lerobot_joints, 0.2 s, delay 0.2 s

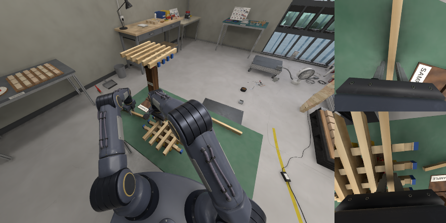R joints -58 65 -29 70 12 63 59, 456 153 169, 1 0 -100, 41 91 0, 17. L joints 20 67 -11 46 -9 60 -123, 607 442 20, 0 0 -100, 98 -22 0, 30. Torso joints 541. Base. Camera 50 18 771, 64 13 -76, 20 -98 0
{"right_j1.pos": -57.9, "right_j2.pos": 65.1, "right_j3.pos": -28.8, "right_j4.pos": 69.8, "right_j5.pos": 12.0, "right_j6.pos": 62.7, "right_j7.pos": 58.9, "right_grip.pos": 16, "left_j1.pos": 20.2, "left_j2.pos": 66.6, "left_j3.pos": -11.4, "left_j4.pos": 45.7, "left_j5.pos": -8.9, "left_j6.pos": 60.2, "left_j7.pos": -122.8, "left_grip.pos": 28, "t1.pos": 541.0, "forward.pos": 0.0, "left.pos": 0.0, "turn_left.pos": 0.0}

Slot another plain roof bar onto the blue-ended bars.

{"right_j1.pos": -57.8, "right_j2.pos": 65.3, "right_j3.pos": -28.8, "right_j4.pos": 69.5, "right_j5.pos": 12.0, "right_j6.pos": 62.8, "right_j7.pos": 58.8, "right_grip.pos": 28, "left_j1.pos": 20.2, "left_j2.pos": 66.7, "left_j3.pos": -11.3, "left_j4.pos": 45.4, "left_j5.pos": -8.9, "left_j6.pos": 60.3, "left_j7.pos": -123.3, "left_grip.pos": 0, "t1.pos": 541.0, "forward.pos": 0.1, "left.pos": -0.2, "turn_left.pos": 0.0}
